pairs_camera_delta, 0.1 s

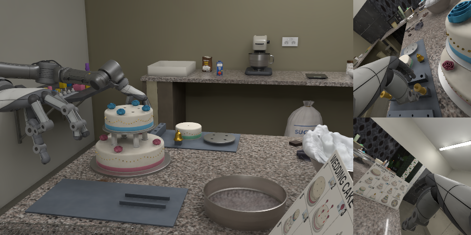R -209 48 690, 51 86 -5, 72 -46 -52, 89, tips 10 -2 134, 26 103 135, 7 104 135, -11 44 71. L -167 0 1642, 1 97 26, -99 4 -11, 38, tips 14 -23 134, 26 -78 135, 6 -78 135, -11 -43 71. Base. Camera 547, -1 -96 -26

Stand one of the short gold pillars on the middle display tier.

R: position x=+0 y=+0 z=+0 thumb thumb_x=+0 thumb_y=+1 thumb_z=+0 index index_x=+0 index_y=-1 index_z=+0 middle middle_x=+0 middle_y=+0 middle_z=+0 ring ring_x=+0 ring_y=+0 ring_z=+0 | L: position x=+1 y=+21 z=+6 rotation rx=+0.0 ry=+0.0 rz=-0.1 grip=-1 index index_x=+0 index_y=+1 index_z=+0 middle middle_x=+0 middle_y=+1 middle_z=+0 ring ring_x=+0 ring_y=+0 ring_z=+0 | base forward=+0 left=+0 turn_left=+0.0
